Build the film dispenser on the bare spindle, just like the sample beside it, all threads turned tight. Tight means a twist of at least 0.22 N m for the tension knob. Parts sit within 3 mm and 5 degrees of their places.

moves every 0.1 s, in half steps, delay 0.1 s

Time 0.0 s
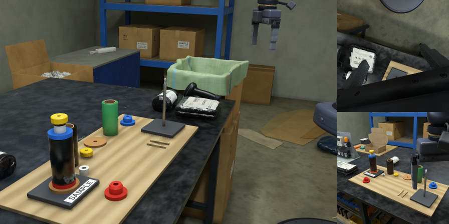C519 R585544559499600501530501405110e661458533

hold
B503501500
B510504500
B521507500
B532511500
B540514500
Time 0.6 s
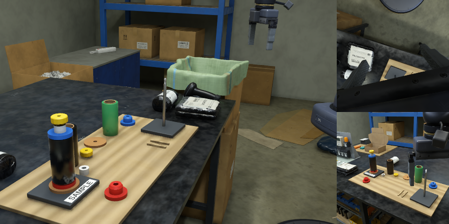C519 R580543555499600500530501405110e657458530

B548516500
B554518499
B558520499
B560521500
B562522500
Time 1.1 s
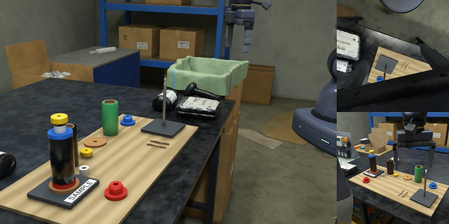C519 R556544537499600501530501405110e634458514

B563521500
B559520500
B554518500
B548517499
B540514499
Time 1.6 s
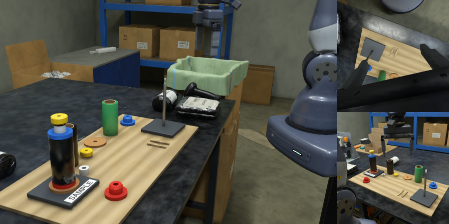C519 R528544517500600501530501405110e606458493

B533511500
B523508500
B513505500
hold
hold
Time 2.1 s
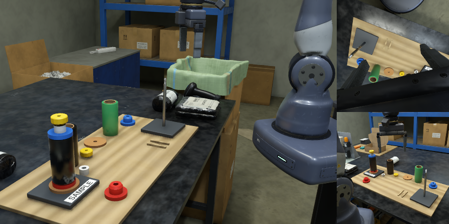C519 R516544508500600501530501405110e592458483

hold
hold
hold
R498478499500498500486
R491460501503494499500
R465474506511478491500
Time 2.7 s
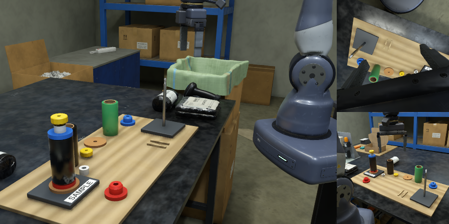C519 R517542509499600501530501405105e593458483

R436504511519460485500
R420544512522452484500
R420572512522452484500
R420588512524450484500
R418590514523450486500
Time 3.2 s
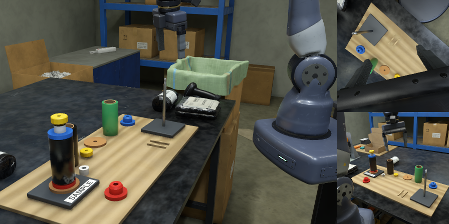C519 R500546511508598518561509421096e573461486

R419586512521450488500
R417588511521450488500
R416588513522450490500
R414590513521448492500
R415588511519450492500
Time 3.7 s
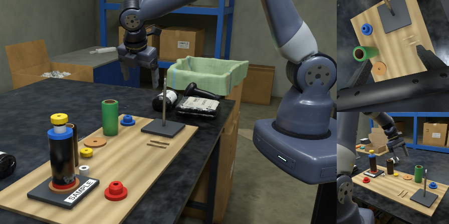C519 R477571514506590542591512461096e545475484

R415588511520450490500
R413588510519450492500
R413586510517450493500
R419578510517454493500
R426572508516458495500
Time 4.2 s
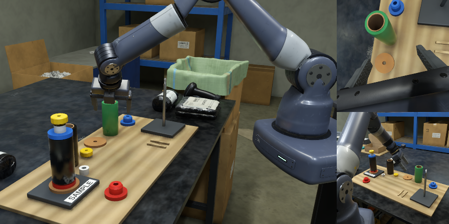C519 R453595517491581558600505508096e525496482

R446554506511470497500
R465534504506480500500
R482516503504490501500
hold
hold
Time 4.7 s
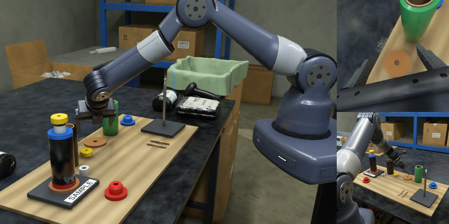C519 R439608518479576562595500533096e517510481

hold
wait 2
R504498501
hold
R503498503
hold
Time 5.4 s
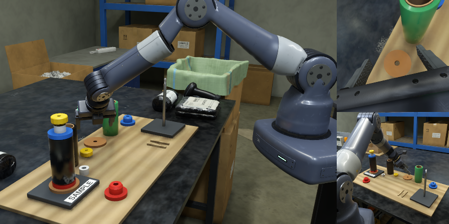C519 R439608518479575562595500532096e517510481

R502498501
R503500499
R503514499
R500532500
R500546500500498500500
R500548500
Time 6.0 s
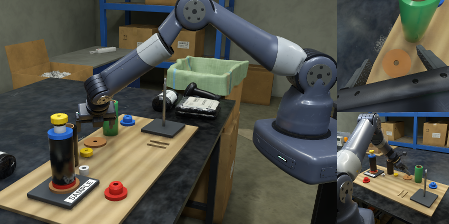C519 R439611518479575562595500532096e516512481

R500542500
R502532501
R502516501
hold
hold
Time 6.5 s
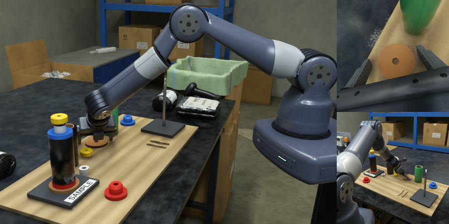C519 R439621518478575562594500533096e513519481

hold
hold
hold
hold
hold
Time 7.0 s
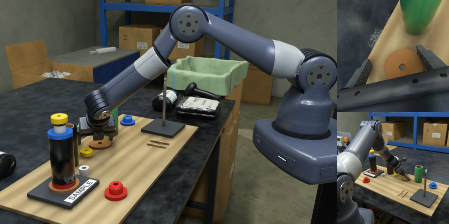C519 R439621518478575562594500533096e513519481

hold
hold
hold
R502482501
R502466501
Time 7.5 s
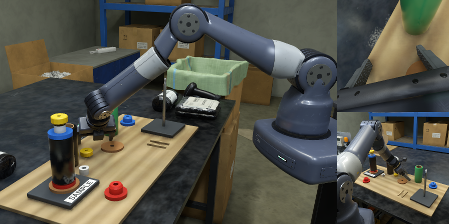C519 R439621518478575562594500533096e513519481

R502452501
R502446501
R500452500
R500466500
R502482501
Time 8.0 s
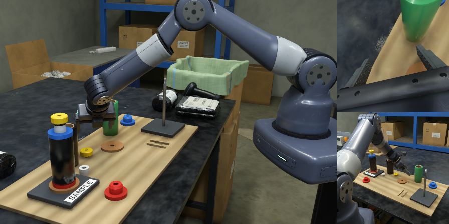C519 R439610518478575562594500533096e516511481

hold
hold
hold
R511482485500504500500
R525466468500508500500
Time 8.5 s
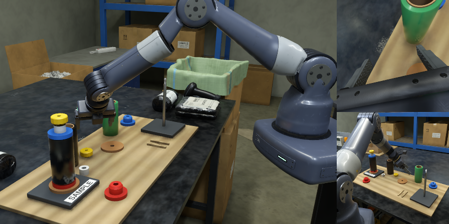C519 R439607518479575562594500533096e517510481

R552476462500526500500
R578500466500546500500
R569516482500544500500
R550524495501534498500
R527518502501518498500
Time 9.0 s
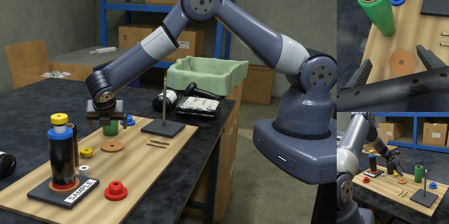C519 R454606510497576565600500504096e519506476

R510506501500506500500
R504498501
hold
R501502503
R501516503
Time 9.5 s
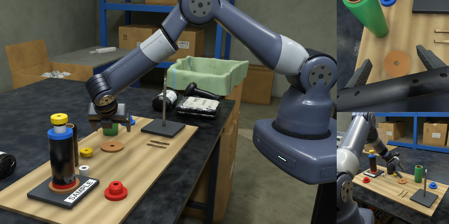C519 R456608510501576566600500499096e518507476

R502532501
R500544500
R500550500
R500542500
R500532500
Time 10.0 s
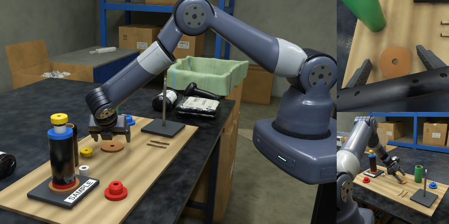C519 R456618510501575566600500499096e515514475

R502516501
hold
R502498501
hold
R502498501500500500460
R502498501500500500460
R502498501500500500460
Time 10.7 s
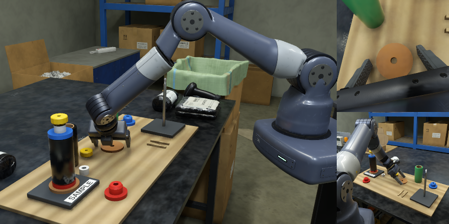C519 R455621510501576566600500499095e514517475

R500498500500500500460
R500498500500500500460
R502500501500500500490
R504496501500500500490
R504476501500500500490
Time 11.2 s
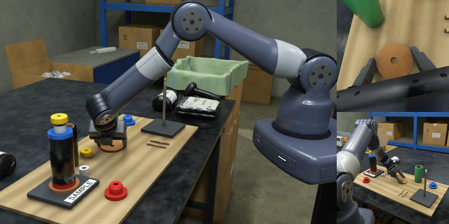C519 R455621510501575566600500499075e514517475

R507454504
R520428515501500498500
R538412527499500496500
R555406538499498496500
R565410546500498494500
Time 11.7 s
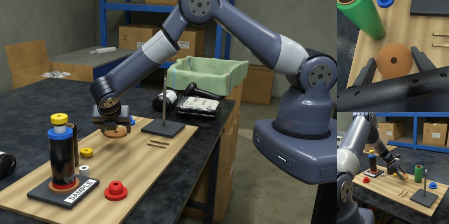C519 R460607513502576566600498499075e519504477

R568412551
R570410552
R572412552
R568414549499502502500
R565418548501502504500
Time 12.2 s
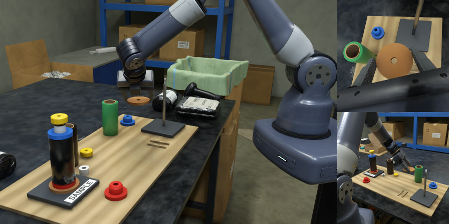C519 R478583527503576565600496500075e538481485

R556428541501502504500
R543446530501502504500
R529464522
R513480511
hold
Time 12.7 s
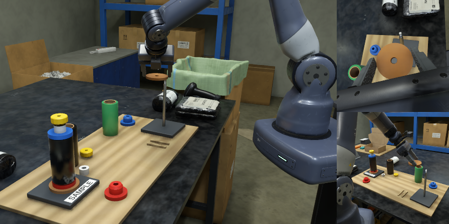C519 R492566537501576565600500499075e556469488

R500500500
hold
hold
hold
R500500500
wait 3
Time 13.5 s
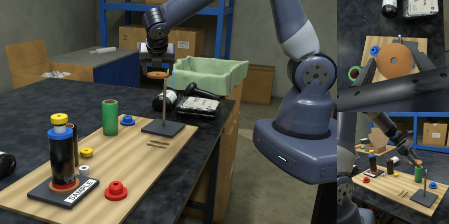C519 R492565537501576566600500499075e556469488

R510502520
R518504541
R525506560
R527508565
R523514552
R514520528
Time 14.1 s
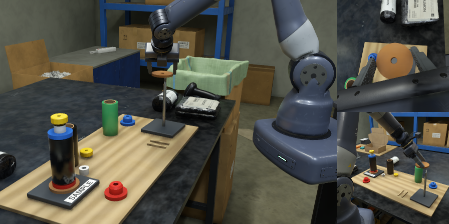C519 R496567549501576565600500499075e557469493

R505524510
R501526503
R503526499
R503526499
R502528501
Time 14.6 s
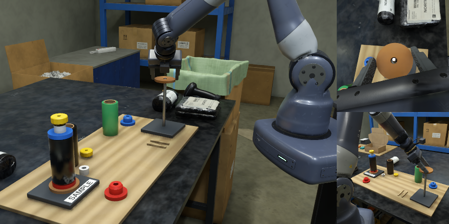C519 R498574553501575566600499499075e554471495

R502536501
R503552499
R501566498499500502500
R501572498
R503574499
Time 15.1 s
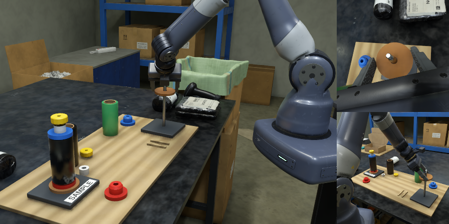C519 R498586553501575566600500499075e547476498

R503576499
R503574499
R503576499
R503572499
R503562499
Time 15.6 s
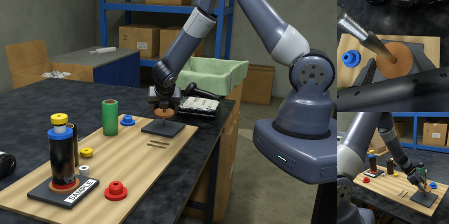C519 R498607553501575566600500499075e534488502

R503546499
R503524499
hold
hold
R502498501500500500518
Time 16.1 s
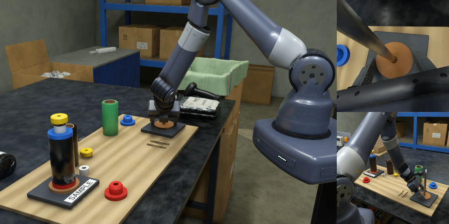C519 R498618553500575566600501499075e528496504

hold
hold
hold
hold
hold
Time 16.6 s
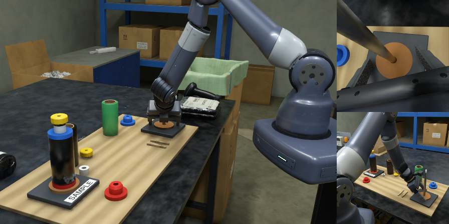C519 R498618553500575566600500499093e529496504

hold
R501482484
R499466462501498498500
R493454435499494496500
R486450412499490496500
R478462392499482496500
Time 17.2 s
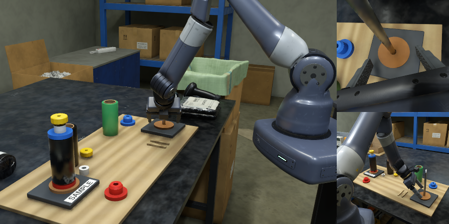C519 R497611545500575566600499501093e531491498

R470480383500476494500
R467492385502474494500
R463496379502472494500
R463498379501470496500
R463500379499472497500
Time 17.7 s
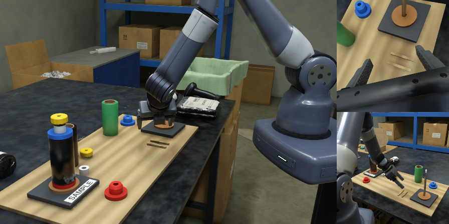C519 R489606513490575565597494523093e532487477

R463498379499474497500
R464498382500476500500
R464498382499476502500
R463498379497476503500
R464498382496480505500
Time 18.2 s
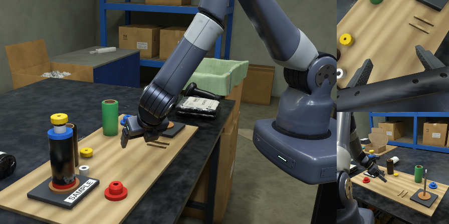C519 R479605479475575561588492546093e534489457

R464500382496480505500
R466500389496482505500
R469498398496486505500
R477498421496490505500
R485498449497492503500
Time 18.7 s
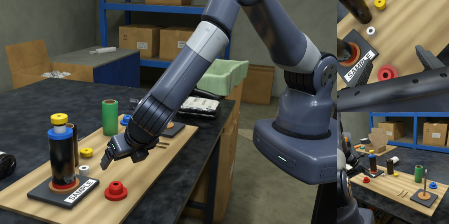C519 R470605447462575554579497561093e536495443

R493498477
R499498496497500501500
hold
hold
hold
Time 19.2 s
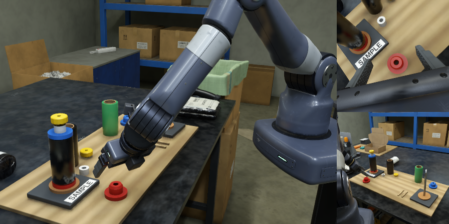C519 R468605440459575551578500563093e537496440

hold
R501498504
R501496504
hold
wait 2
R502516501500500500465
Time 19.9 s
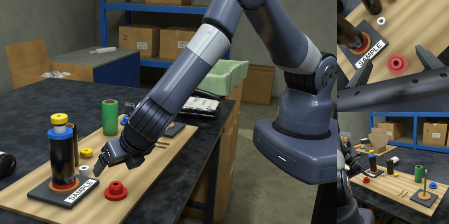C519 R468605441459575551578500563093e537496440

R500534500
R500548500
R500552500
R502546501
R501532503
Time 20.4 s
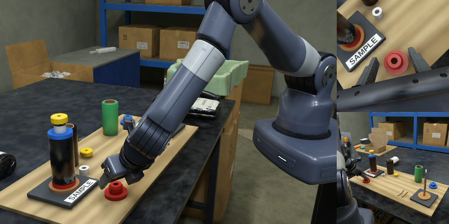C519 R467616440459575551578499563060e533503437

R501516503
hold
hold
R502498501500500500460
R501498503500500500460
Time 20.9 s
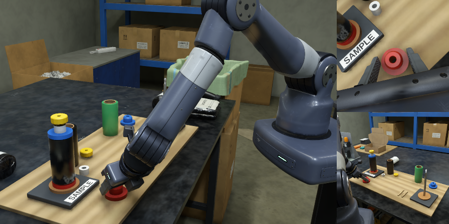C519 R467619440459575551578500563058e532506436

R501498503500500500460
R501498503500500500460
R502498501499500502462
hold
R501496503
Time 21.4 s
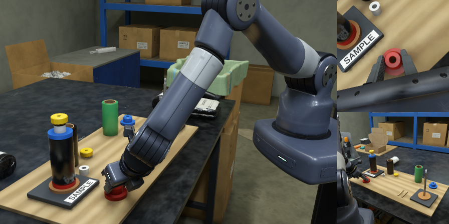C519 R467619440458575551578500563034e532506436

R503476505498502499500
R506452514496510501500
R516438536488530505500
R525438558482550509500
R532448571480564510500
